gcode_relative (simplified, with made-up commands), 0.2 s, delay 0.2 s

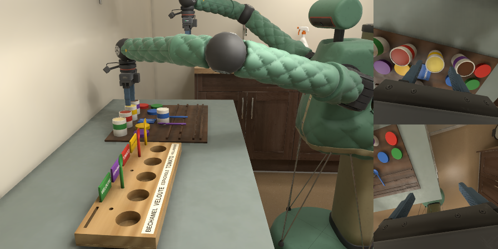R 703 -233 293, 0 0 -100, 0 -100 0, 110. L 925 132 92, 0 0 -100, 0 -100 0, 66. Base. Camera 595 1368 429, 7 -94 -34, -100 -7 -1

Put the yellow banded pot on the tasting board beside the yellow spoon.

T2 G91 G1 X-0.4 Y1.1 Z-0.1
